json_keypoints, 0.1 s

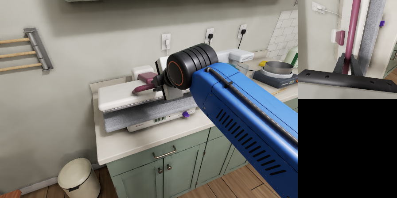R 606 -364 263, 58 -59 -57, -40 40 -82, 22. Camera 401 116 540, 37 -75 -55, -91 -42 -5
{"arm": {"points": [537.4, -293.3, 331.5, 614.9, -372.1, 280.3, 598.1, -355.3, 246.0]}}

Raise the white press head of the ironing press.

{"arm": {"points": [551.5, -307.4, 381.5, 629.7, -386.6, 333.5, 617.3, -374.1, 304.6]}}
